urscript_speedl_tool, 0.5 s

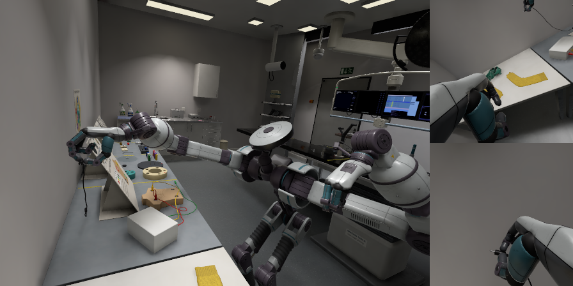R -408 250 653, -28 78 -57, -80 -51 -31, 0, tips 25 43 133, 27 69 136, 9 56 79. L 406 329 624, 0 100 0, 80 0 60, 9, tips 24 -37 133, 26 -79 135, 8 -54 93. Base. Camera 663, 2 22 97, 100 -9 0

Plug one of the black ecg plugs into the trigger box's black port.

speedl(in_tool([0.129, 0.068, -0.180, -0.27, -0.03, -0.09]), a=5) # right
rq_move(255) # right
set_thumb([0.000, 0.000, 0.000]) # right
set_index([0.000, 0.000, 0.000]) # right
set_middle([0.000, 0.000, 0.000]) # right
speedl(in_tool([0.000, 0.000, 0.000, 0.00, 0.00, 0.00]), a=5) # left
rq_move(236) # left
set_thumb([0.000, 0.000, 0.000]) # left
set_index([0.000, 0.000, 0.000]) # left
set_middle([0.000, 0.000, 0.000]) # left
set_base([0.000, 0.000, 0.000])
